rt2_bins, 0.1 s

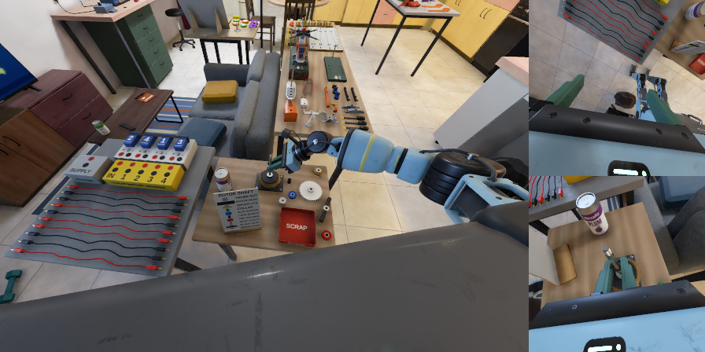R 580 -105 120, 21 71 -68, 96 -29 -1, 14. L 309 430 510, 0 0 -100, 0 -100 0, 110. Base. Head -9 55. Camera 171 -12 652, 56 -9 -82, -16 -99 0

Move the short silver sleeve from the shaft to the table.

0 128 128 143 128 128 128 233 128 128 128 128 128 128 0 128 128 128 128 128
